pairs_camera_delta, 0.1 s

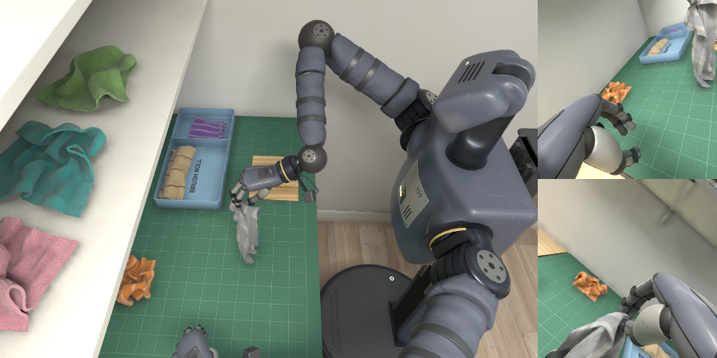R -68 66 1003, -43 62 65, -89 -16 -43, 0, tips 15 41 123, 23 56 125, 7 57 125, -10 43 56, -22 42 51. L -142 380 874, 5 35 94, 66 69 -29, 23, tips 15 -27 124, 24 -66 125, 6 -66 125, -10 -40 66, -22 -39 60. Base. Camera 1840, 0 -63 -78

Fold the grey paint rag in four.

R: position x=-8 y=+4 z=+6 rotation rx=+0.0 ry=-0.1 rz=+0.7 grip=-1 thumb thumb_x=+1 thumb_y=+7 thumb_z=-2 index index_x=-1 index_y=-5 index_z=-2 middle middle_x=+0 middle_y=-5 middle_z=-2 ring ring_x=+0 ring_y=+0 ring_z=+0 little little_x=+0 little_y=+0 little_z=+0 | L: grip=-1 thumb thumb_x=+0 thumb_y=+0 thumb_z=+0 index index_x=+0 index_y=+0 index_z=+0 ring ring_x=+0 ring_y=+0 ring_z=+0 little little_x=+0 little_y=+0 little_z=+0 | base forward=+0 left=+0 turn_left=+0.0
